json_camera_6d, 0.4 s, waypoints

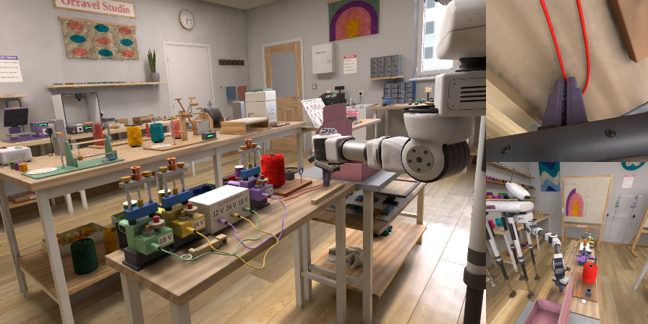R 377 96 1483, 5 93 36, -52 -28 81, 2. Camera 445, -7 -98 -21
{"arm": {"position": [0.377, 0.096, 1.483], "rotation": [-0.853, 0.231, -0.468, -0.519, -0.282, 0.807], "gripper": 0.002}}

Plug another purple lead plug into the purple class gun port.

{"arm": {"position": [0.378, 0.095, 1.484], "rotation": [-0.853, 0.231, -0.468, -0.519, -0.284, 0.806], "gripper": 0.022}}
